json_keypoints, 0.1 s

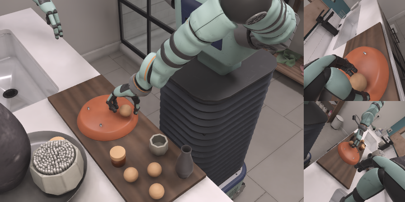R 481 -299 196, 0 0 -100, 7 100 0, 81, tips 13 -10 103, 18 89 104, 3 90 105. L 436 42 63, -1 -1 -100, -59 81 0, 49, tips 13 -8 105, 18 -70 105, 3 -70 106. Base. Camera 771 604 696, -45 -58 -68, -79 61 0
{"right": {"points": [480.7, -298.4, 316.5, 477.4, -348.8, 196.6, 484.3, -248.4, 196.4], "thumb": [12.6, -10.3, 103.3], "index": [17.8, 89.0, 104.3], "middle": [3.4, 89.6, 105.3]}, "left": {"points": [436.5, 42.4, 182.9, 415.4, 69.6, 62.9, 456.3, 14.0, 62.9], "thumb": [13.1, -8.3, 104.7], "index": [17.7, -69.6, 105.3], "middle": [3.2, -70.2, 105.7]}, "base": [0.0, 0.0, 0.000]}

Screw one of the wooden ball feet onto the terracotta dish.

{"right": {"points": [481.0, -298.0, 316.5, 477.7, -348.5, 196.6, 484.6, -248.1, 196.3]}, "left": {"points": [437.7, 41.7, 182.5, 407.4, 59.1, 62.6, 467.9, 24.7, 62.5], "thumb": [13.2, -7.4, 104.6], "middle": [3.2, -69.7, 105.7]}, "base": [-0.1, 0.1, 0.000]}
